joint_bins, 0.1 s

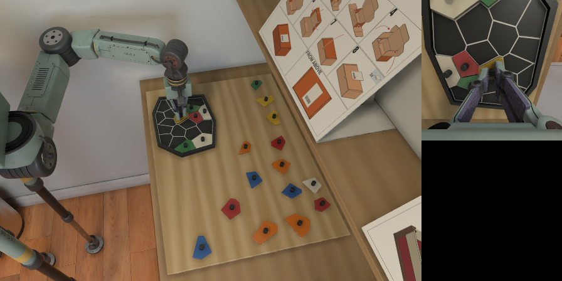R joints -75 103 85 107 -104 -91 -117, 669 162 49, -1 0 -100, -99 10 1, 11. Torso joints 597. Base. Camera 542 -578 859, 19 58 -80, 95 -31 0

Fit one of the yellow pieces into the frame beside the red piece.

128 129 129 128 127 130 128 18 128 128 128 128
